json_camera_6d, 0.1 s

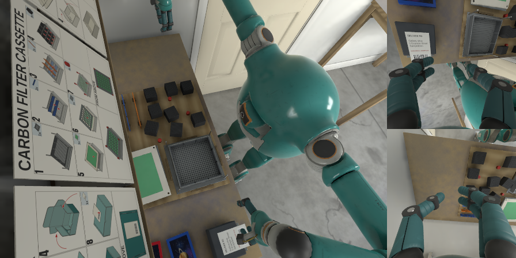R -123 -422 931, -12 41 91, 44 84 -32, 25, tips 0 -22 146, 12 21 147, -12 21 147. L 158 277 725, -25 11 96, -23 -97 5, 67, tips 0 43 145, 12 -42 147, -12 -42 147. Base. Camera 1004, 11 -41 -91
{"right": {"position": [-0.123, -0.422, 0.931], "rotation": [0.891, -0.361, 0.275, 0.439, 0.839, -0.320], "gripper": 0.025, "thumb": [0.000, -0.022, 0.146], "index": [0.012, 0.021, 0.147], "middle": [-0.012, 0.021, 0.147]}, "left": {"position": [0.158, 0.277, 0.725], "rotation": [-0.941, 0.212, -0.263, -0.233, -0.971, 0.049], "gripper": 0.067, "thumb": [0.000, 0.043, 0.145], "index": [0.012, -0.042, 0.147], "middle": [-0.012, -0.042, 0.147]}, "base": [0.000, 0.000, 0.000]}

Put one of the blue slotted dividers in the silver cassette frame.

{"right": {"position": [-0.124, -0.418, 0.934], "rotation": [0.879, -0.382, 0.285, 0.463, 0.826, -0.320], "gripper": 0.026, "thumb": [0.000, -0.022, 0.146], "index": [0.012, 0.021, 0.147], "middle": [-0.012, 0.021, 0.147]}, "left": {"position": [0.158, 0.277, 0.725], "rotation": [-0.941, 0.212, -0.263, -0.233, -0.971, 0.048], "gripper": 0.067, "thumb": [0.000, 0.042, 0.146], "index": [0.012, -0.042, 0.147], "middle": [-0.012, -0.042, 0.147]}, "base": [0.000, 0.000, 0.000]}
